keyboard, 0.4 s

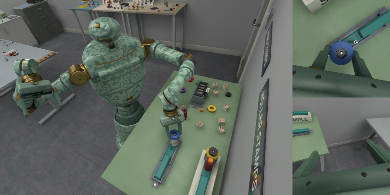R -467 420 409, 45 49 -75, -64 -40 -65, 110. L 58 700 428, 9 94 -34, -97 0 -25, 51. Base. Camera 805, -9 70 71, 99 12 0

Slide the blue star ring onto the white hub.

L> d1 f34 x4
